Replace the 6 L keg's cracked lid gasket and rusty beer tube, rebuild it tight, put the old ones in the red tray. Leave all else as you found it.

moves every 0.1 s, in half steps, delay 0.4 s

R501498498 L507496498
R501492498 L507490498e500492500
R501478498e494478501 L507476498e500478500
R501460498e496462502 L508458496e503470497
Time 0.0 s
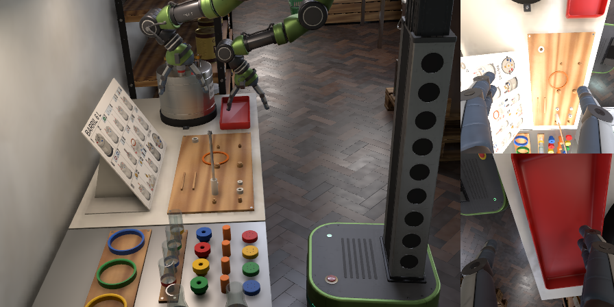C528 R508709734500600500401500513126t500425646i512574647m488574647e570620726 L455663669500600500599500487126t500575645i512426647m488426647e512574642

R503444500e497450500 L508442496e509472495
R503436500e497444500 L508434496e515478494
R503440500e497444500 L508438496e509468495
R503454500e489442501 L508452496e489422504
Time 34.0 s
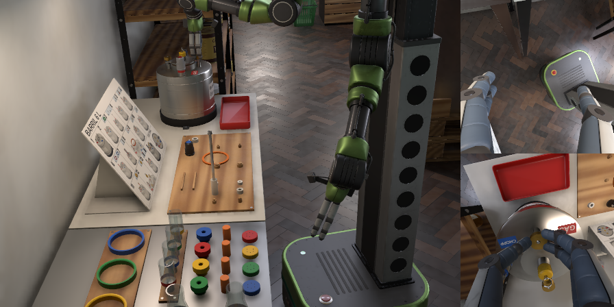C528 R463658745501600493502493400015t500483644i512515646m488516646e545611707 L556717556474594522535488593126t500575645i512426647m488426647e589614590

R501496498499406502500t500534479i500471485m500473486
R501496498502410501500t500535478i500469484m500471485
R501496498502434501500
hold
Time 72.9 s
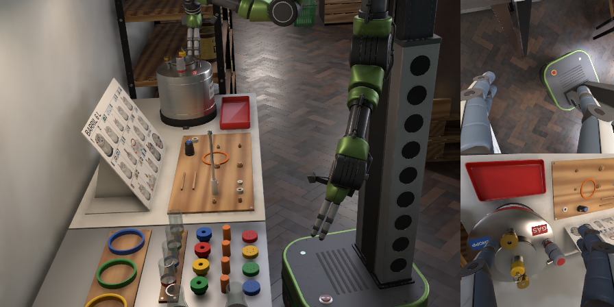C528 R462653734499597475496475403117t500432646i512567647m488567647e544611707 L556717555474594522535488593126t500575645i512426647m488426647e589614590

R502502510507492501500t500497500i500488500m500489500
R502502510i500488500m500489500
R502502510504494501500i500488500m500488500
R503504513504494501500i500488500m500488500
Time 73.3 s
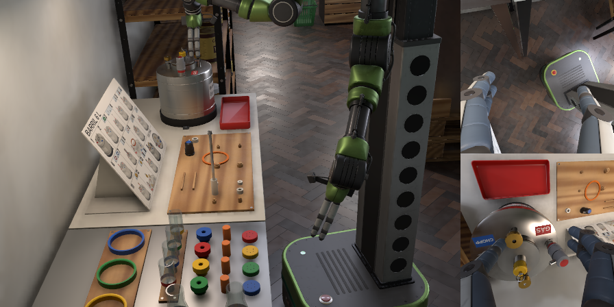C528 R462653736500598478499478402093t500443645i512554646m488553647e544611707 L556717555474594522535488593126t500575645i512426647m488426647e589614590

R503504513506492499500i500488500m500488500
R503504513507492501500i500488500m500488500
R502502510507494501500t500502500i500499500m500499500
R502502510507494501500t500508500i500498499m500498499
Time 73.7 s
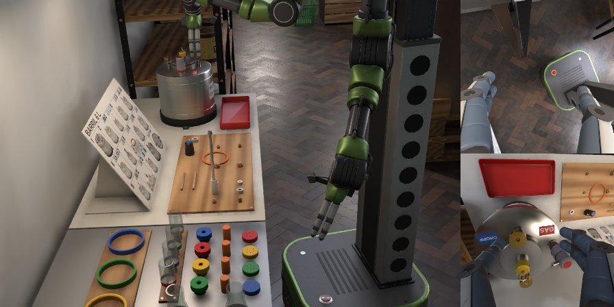C528 R462654737500598481502481402086t500439646i512542647m488542647e544611707 L556717555474594522535488593126t500575645i512426647m488426647e589614590

R502502510504494501500t500507500i500495500m500495500
R504502511504492501500t500512500i500495500m500495500
R504504511504494501500t500512500i500496500m500495500
R504502511507494501500t500512500i500498500
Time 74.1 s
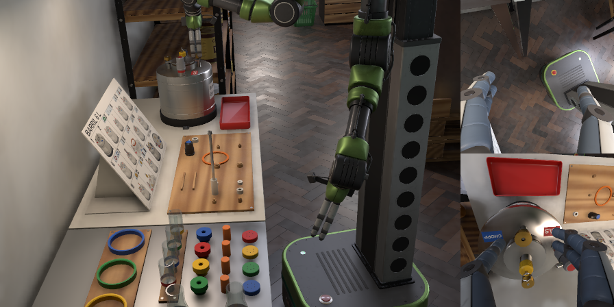C528 R463654739501599485507485401075t500441646i512533647m488533647e545611707 L556717555474594522535488593126t500575645i512426647m488426647e589614590

R503502513507494501500t500512500i500498500
R501502511507492501500t500512500
R502502510t500512500
R502504510504494501500t500505500m500499500
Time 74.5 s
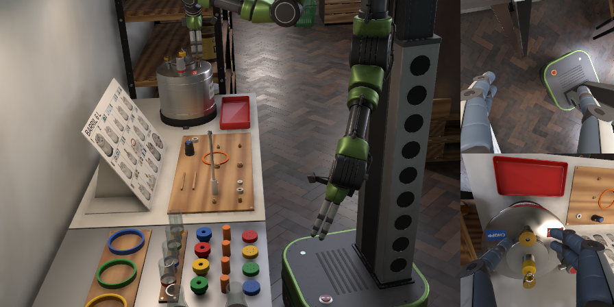C528 R463655741501599487510487401056t500455646i512528646m488527647e546612707 L556717555474594522535488593126t500575645i512426647m488426647e589614590

R504504511504494501500t500503499i500496499m500496499
R504504511506492499500t500503500i500500501m500499500
Rt500503500i500499500m500499500
R502500504t500507499i500496499m500496499
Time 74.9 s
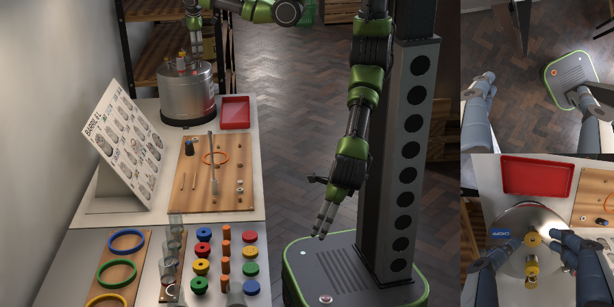C528 R463656743501600490514490401042t500467646i512526646m488527647e547612707 L556717555474594522535488593126t500575645i512426647m488426647e589614590

R502498501502500501500t500501500i500501500m500501500
Rt500502500
Rm500503501
hold
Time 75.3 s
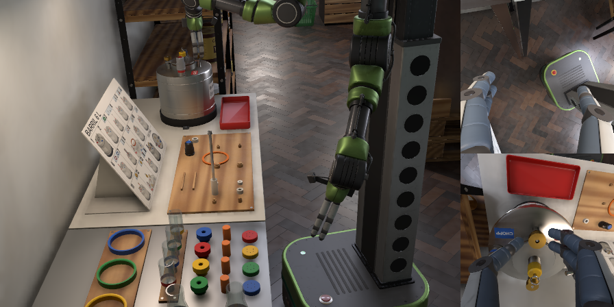C528 R463656744502600493517493402037t500471645i512525646m488525646e547612707 L556717555474594522535488593126t500575645i512426647m488426647e589614590

Rt500504500i500495500m500496500
Rt500504500m500495500
Rt500504500i500495500m500495500
Rt500504500i500495500m500495500
Rt500504500i500495500m500495500
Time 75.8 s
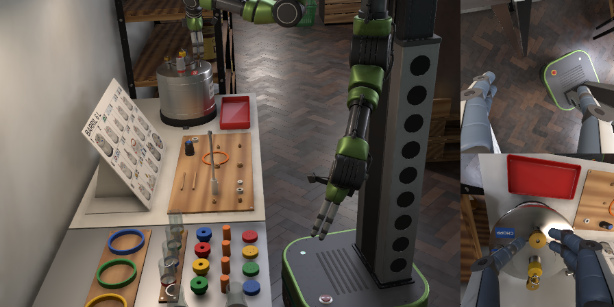C528 R463656744501600493517493402036t500472645i512526647m488526647e547612707 L556717555474594522535488593126t500575645i512426647m488426647e589614590

Rt500504500i500495500m500495500
Rt500504500i500495500m500495500
Rt500499500i500499500m500495500
Rt500502499i500498499m500498499
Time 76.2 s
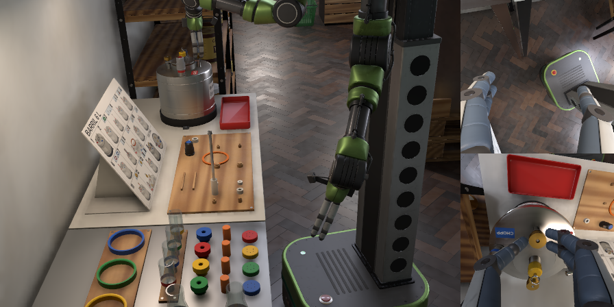C528 R463656744501600493517493402025t500478645i512520647m488520647e547612707 L556717555474594522535488593126t500575645i512426647m488426647e589614590

Rt500508498i500494498m500495498
Rt500513495i500490496m500492496
Rt500510497i500492498m500494498
Rt500509497i500492497m500493498
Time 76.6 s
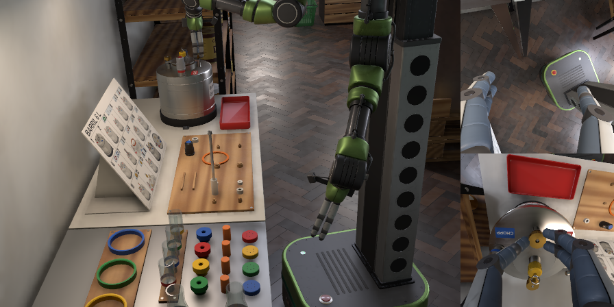C528 R463656744501600493517493402021t500479645i512517647m488516647e547612707 L556717555474594522535488593126t500575645i512426647m488426647e589614590

hold
hold
R503498500500490500500
R502496501500480500500
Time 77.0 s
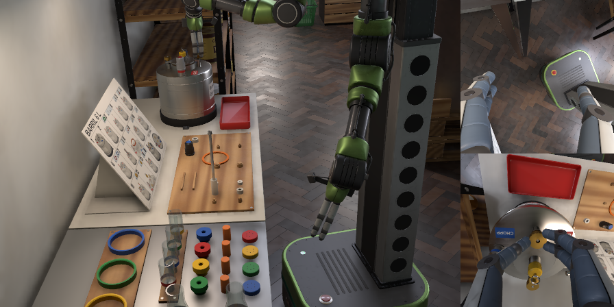C528 R463656744501600493517493402018t500481645i512516647m488516646e547612707 L556717555474594522535488593126t500575645i512426647m488426647e589614590

R502492501500470500500
R502486501500468500500t500510497i500491497m500492497
R503480500500468500500
R503474500500470500500
